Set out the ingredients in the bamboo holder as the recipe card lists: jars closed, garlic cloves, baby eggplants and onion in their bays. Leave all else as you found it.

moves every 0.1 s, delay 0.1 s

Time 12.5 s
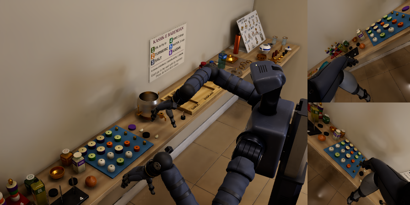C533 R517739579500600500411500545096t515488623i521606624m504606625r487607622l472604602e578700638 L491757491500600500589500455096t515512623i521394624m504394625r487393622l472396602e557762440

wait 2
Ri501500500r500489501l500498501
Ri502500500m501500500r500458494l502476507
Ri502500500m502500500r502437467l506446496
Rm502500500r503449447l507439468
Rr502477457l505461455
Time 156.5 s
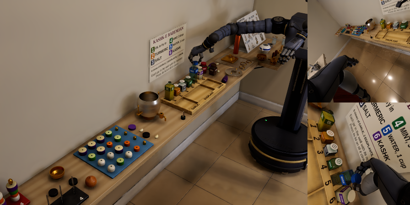C533 R579754784502597523400500505026t515525624i524565625m506567625r490543556l478542551e647712839 L702708701500600500586500550096t515512623i521394624m504394625r487393622l472396602e785704686

R495501499497500500500
hold
hold
hold
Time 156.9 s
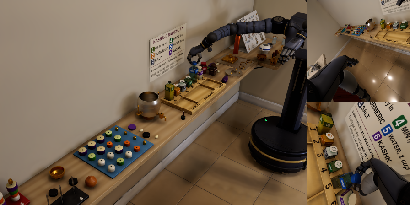C533 R577754784502598520400501505026t515525624i524565625m506567625r490543556l478542551e647712839 L702708701500600500586500550096t515512623i521394624m504394625r487393622l472396602e785704686

R500501500
R500502500500499499500
R500504500
R500505500
R500505500
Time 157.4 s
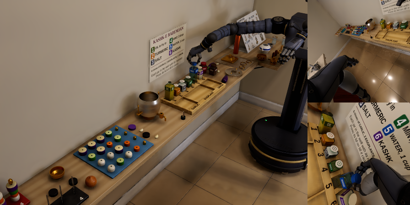C533 R577755784502598520400502504026t515525624i524565625m506567625r490543556l478542551e647713839 L702708701500600500586500550096t515512623i521394624m504394625r487393622l472396602e785704686

R500505501
R500505501
R500505500
R500504500
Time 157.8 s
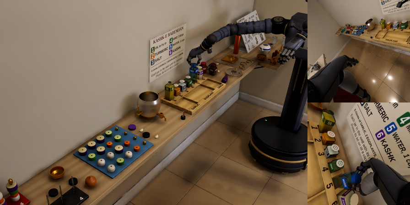C533 R577758784502598520400502504026t515525624i524566625m506567625r490543556l478542551e647713839 L703708701500600500586500550096t515512623i521394624m504394625r487393622l472396602e785704686

hold
hold
hold
R500502501
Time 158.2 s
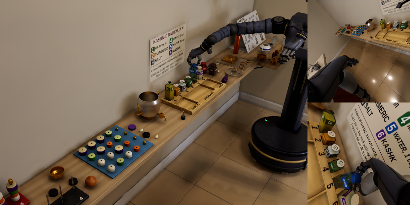C533 R577758783502598520400501504026t515525624i524565625m506567625r490543556l478542551e647714839 L703708701500600500586500550096t515512623i521394624m504394625r487393622l472396602e785704686

R500500500
hold
hold
hold
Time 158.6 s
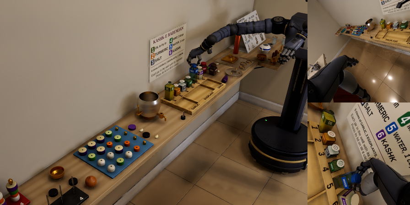C533 R576758783502598520400502504026t515525624i524565625m506567625r490543556l478542551e647713839 L703708701500600500586500550096t515512623i521394624m504394625r487393622l472396602e785704686

R500500500
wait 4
Rt501513497i498493498m500495498
Rt499500500i500499500m500499500
Rt500499500i500501500m500501500
Rt500498500i500503500m500503500
